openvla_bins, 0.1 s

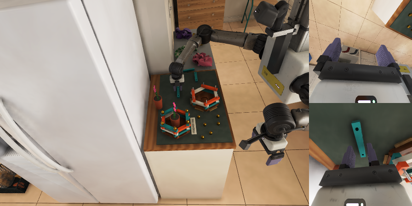R 168 -108 1436, 15 68 71, 99 -6 -15, 33. L 397 166 722, 15 68 71, -15 -70 70, 94. Base. Camera 1036, -15 -68 -71

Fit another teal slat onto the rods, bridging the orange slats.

129 131 131 128 128 128 89 128 128 128 128 128 128 255 128 128 128
